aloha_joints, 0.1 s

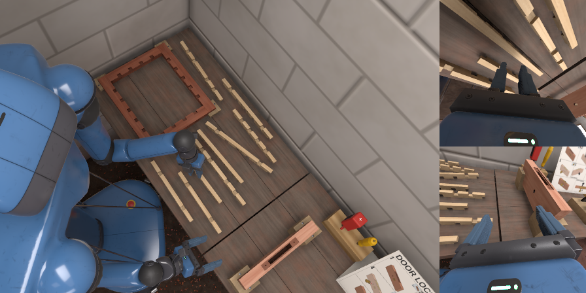R joints 6 -34 135 32 -37 122, 425 -178 145, 90 23 -36, 37 -84 39, 94. L joints -6 -7 126 14 -108 -105, 405 127 75, 17 -25 -95, 86 -43 27, 28. Torso joints 613. Base. Camera 330 -267 1482, 12 33 -94, 99 -12 9
[-0.112, -0.116, 2.206, 0.246, -1.878, -1.841, 0.30, 0.100, -0.602, 2.350, 0.558, -0.650, 2.121, 1.00, 0.613, 0.000, 0.000, 0.000]

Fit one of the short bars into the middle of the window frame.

[-0.094, -0.111, 2.201, 0.267, -1.886, -1.710, 0.30, 0.100, -0.602, 2.350, 0.558, -0.649, 2.121, 1.00, 0.613, 0.000, 0.000, 0.000]
